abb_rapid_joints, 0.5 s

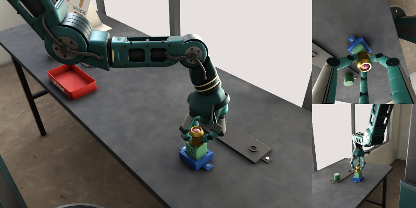R joints 19 19 68 -13 -64 -150, 476 -141 98, -16 17 -97, -68 70 23, 35, tips 0 -26 153, 22 12 153, -23 13 153. Torso joints 822. Base. Camera 206 -698 667, 23 77 -60, 94 -33 -6
MoveAbsJ [18.7,19.4,68.0,-13.0,-63.7,-149.8], vmax, fine, tool0;
g_MoveTo 35.1;
Set_thumb [0.0,-25.7,152.7];
Set_index [21.6,12.5,152.8];
Set_middle [-23.4,13.5,152.8];
Set_torso [821.8];
Set_base [0.0,0.0,0.0];

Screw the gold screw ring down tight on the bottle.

MoveAbsJ [17.5,22.0,63.7,-26.9,-83.5,-93.9], vmax, fine, tool0;
g_MoveTo 17.9;
Set_thumb [0.0,-11.1,146.3];
Set_index [2.7,2.0,143.0];
Set_middle [-3.1,2.2,142.7];
